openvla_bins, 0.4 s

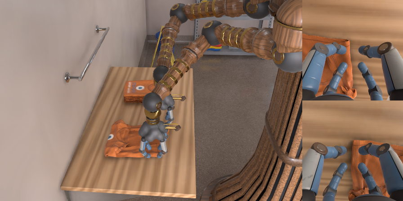R 58 105 1640, 3 82 57, -76 39 -52, 50, tips 0 -35 179, 34 0 179, 0 35 178, -35 0 179. L 14 238 1450, 3 82 58, 65 42 -63, 49, tips 0 34 179, 35 0 179, 0 -34 179, -34 0 179. Base. Camera 1080, -3 -82 -57

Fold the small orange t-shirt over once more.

130 142 139 128 128 128 65 128 128 128 128 128 128 128 128 128 128 128 128 129 142 138 128 128 128 65 128 128 128 128 128 128 128 128 128 128 128 128 128 128 128
